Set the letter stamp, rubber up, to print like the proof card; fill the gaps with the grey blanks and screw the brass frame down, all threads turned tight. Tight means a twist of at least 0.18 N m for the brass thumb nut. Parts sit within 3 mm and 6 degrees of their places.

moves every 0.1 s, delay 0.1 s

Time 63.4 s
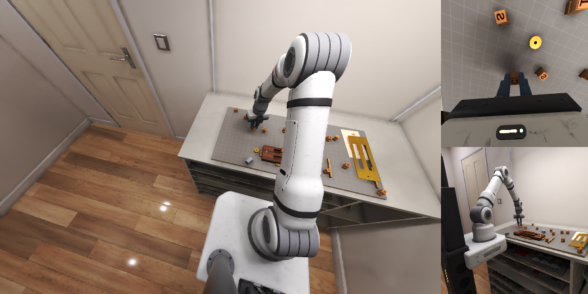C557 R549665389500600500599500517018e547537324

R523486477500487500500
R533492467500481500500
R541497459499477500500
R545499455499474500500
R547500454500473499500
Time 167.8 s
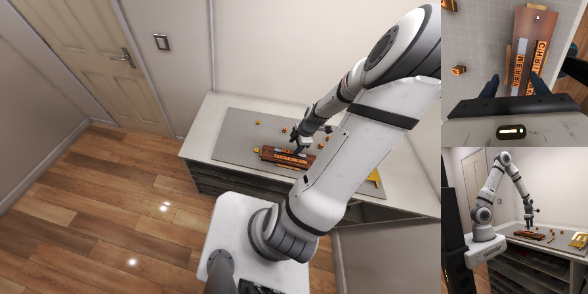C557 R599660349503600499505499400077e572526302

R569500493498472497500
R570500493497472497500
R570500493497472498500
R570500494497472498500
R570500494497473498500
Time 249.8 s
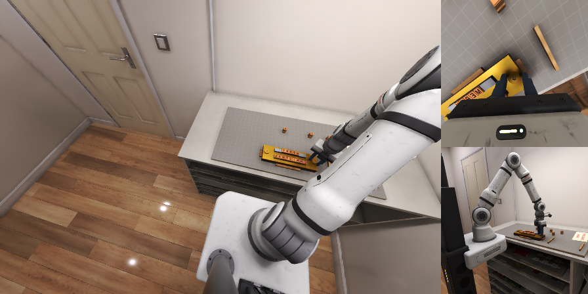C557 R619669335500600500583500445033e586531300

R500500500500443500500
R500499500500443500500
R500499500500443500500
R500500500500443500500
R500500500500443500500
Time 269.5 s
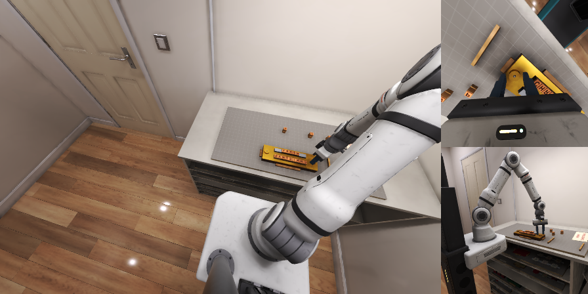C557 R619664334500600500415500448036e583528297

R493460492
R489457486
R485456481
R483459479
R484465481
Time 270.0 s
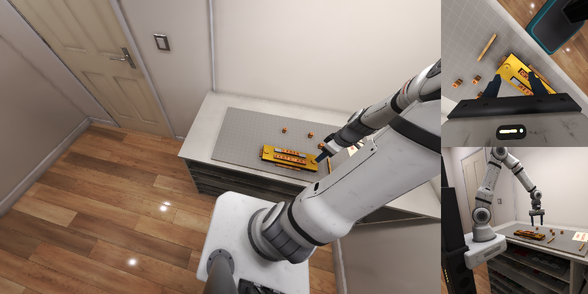C557 R613643327500600500415500448060e568517281

R489474486
R494484492
R498492497
hold
hold
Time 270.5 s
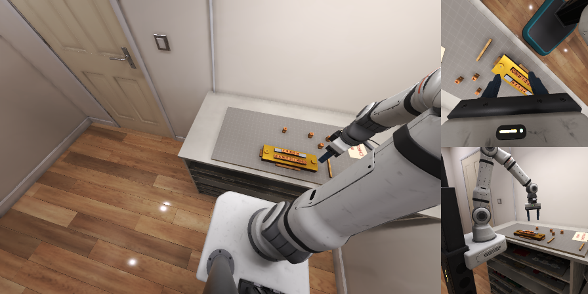C557 R609635323500600500415500448060e561514274

R500501500
hold
hold
R500500501500499500476
R498500502500498500500
R493500504500495500500
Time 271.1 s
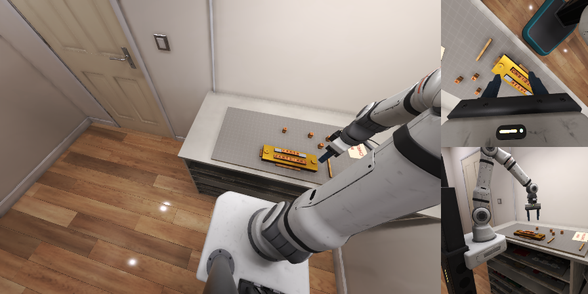C557 R609635323500600500415499447052e562514274

R482500509500487500500
R470501516500478500500
R456505524500468500500
R446511530500460500500
R441520533500456500500
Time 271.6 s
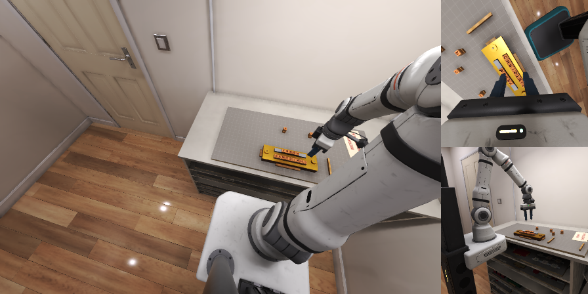C557 R594637331500600500441500420036e558513275

R440529533500455501500
R443535531500457501500
R449537528501461501500
R461535521501471501500
R474531514500481501500
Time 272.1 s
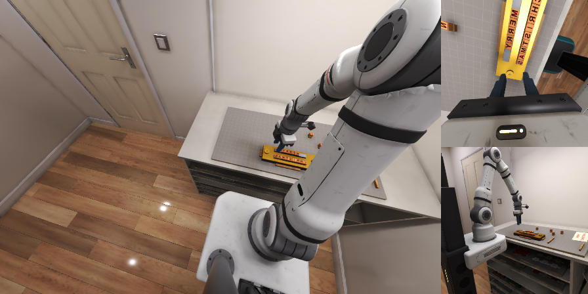C557 R564654348500600500515500401036e553519296

R487522507500490501500
R495513502
R499506500
hold
hold
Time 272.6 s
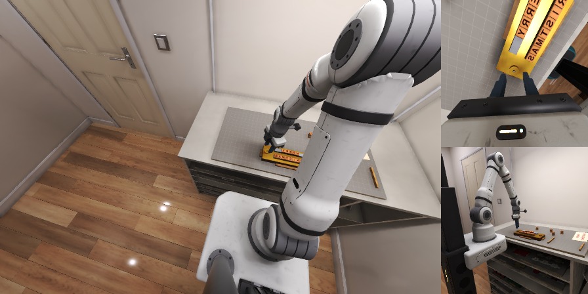C557 R561661350500600499524500403036e553523303

R501500500
hold
hold
hold
R500502500
R500504500
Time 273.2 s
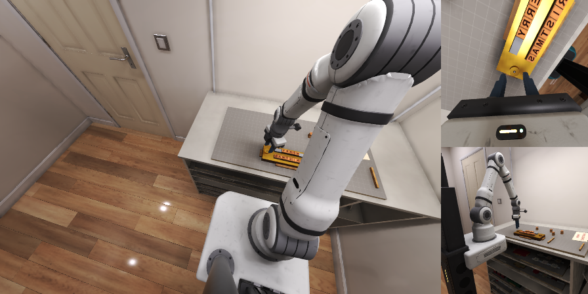C557 R561661350500600500524500403036e553523303

R500507500
R501510499
R501512499
R501512500
R500511500
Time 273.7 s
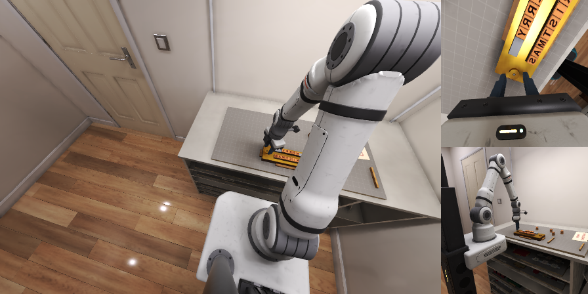C557 R561666350500600500524500403036e554525308

R500509500
R500506500
R500503500
hold
hold
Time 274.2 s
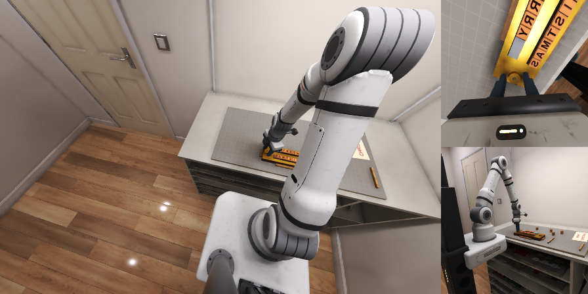C557 R561669350500600500524500403036e554527310

R500500500500500500464
hold
hold
hold
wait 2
R500500499500503500500
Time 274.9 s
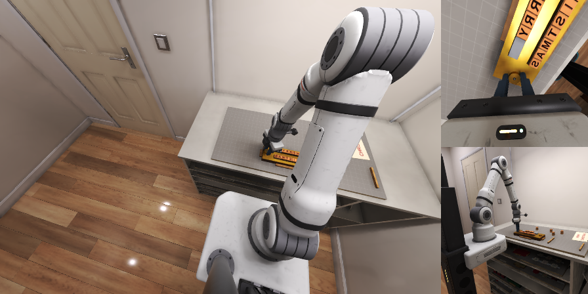C557 R561670350500600500524500403025e554527310

R500500499500507500500
R500500499500510500500
R501500499500510500500
R501500499500508499500
R500500499500505499500
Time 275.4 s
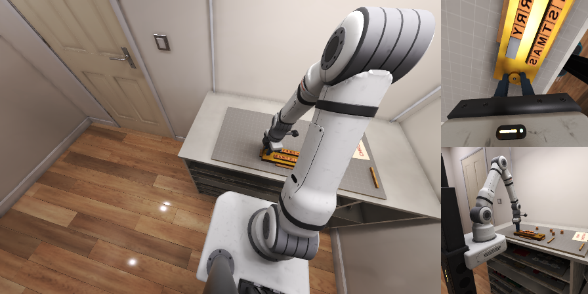C557 R562670350500600500510500401025e554527310

R500500499500504500500
R500500499500504500500
R500500499500503500500
R500500499500503500500
R500500499500506500500
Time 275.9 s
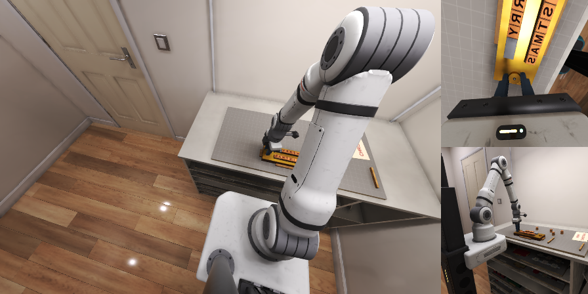C557 R561670350500600500504500400024e554527310

R500500499500508500500
R500500499499509500500
R500500500499510500500
R500500500500510500500
R500500500500509500500
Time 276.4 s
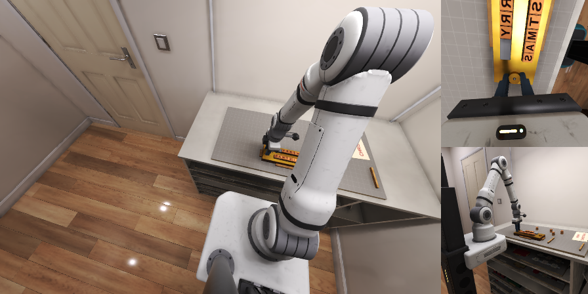C557 R561670350500600500488500401023e554527310

R500500500500509500500
R500500500500510500500
R500500500500498500500
hold
hold
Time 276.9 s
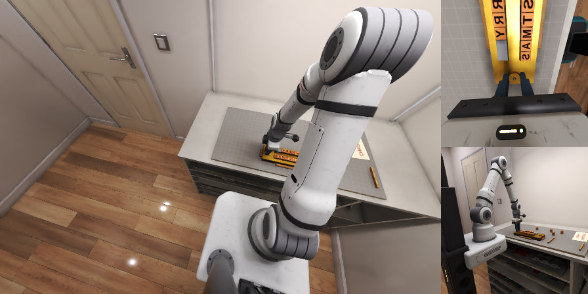C557 R561670350500600500483500401023e554527310

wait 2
R500500500500502500500
R500500500500505500500
R500500500500507500500
R500500500500507500500
R500500500500506500500
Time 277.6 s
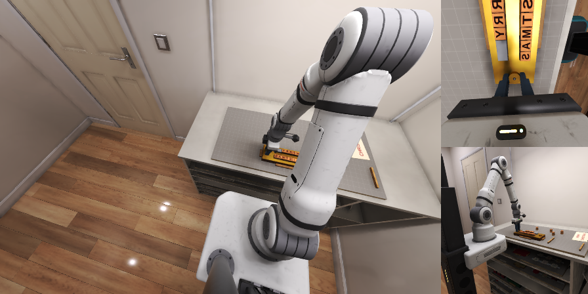C557 R561670350500600499479500402023e554527310

R500500500500505500500
R500500500500504500500
R500500500500504500500
hold
R500500500500503500500
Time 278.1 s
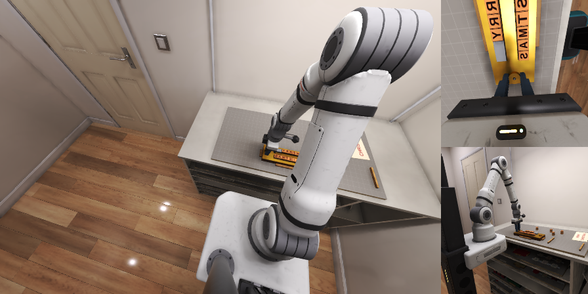C557 R561670350500600499474500404024e554527310

hold
hold
R500500500500502500512
hold
hold
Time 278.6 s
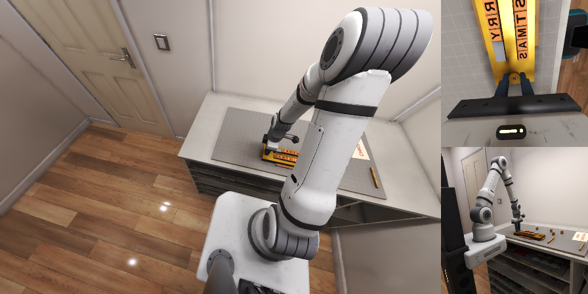C557 R561670350500600500471500404031e554527310

hold
R500499500
R500496500
R500491500
R500482499
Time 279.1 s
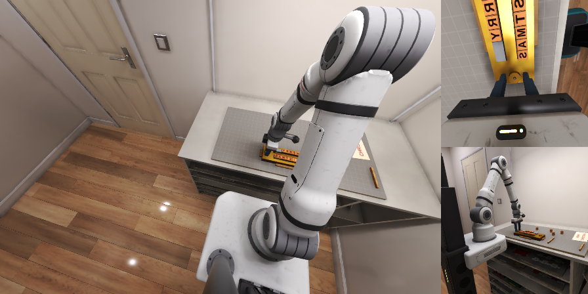C557 R561668350500600500471500404036e554526309

R500473497500500500524
R499464493
R498458487
R496456480
R495456474
